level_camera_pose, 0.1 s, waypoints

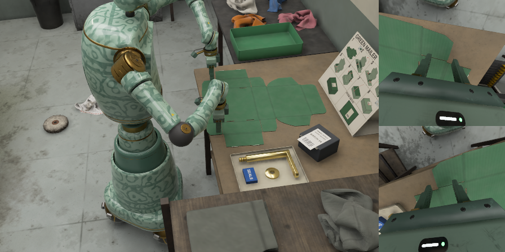R 51 1236 1395, -1 100 8, -3 -8 100, 50. L 39 1235 1782, 1 100 -9, -4 9 100, 50. Base. Camera 1282, -4 66 75, 100 6 0
R513809599499600508497492600050 L510809696501600491496509600050 B500500500

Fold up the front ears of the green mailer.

R513817599500600509496491600050 L509817696502600492497508600050
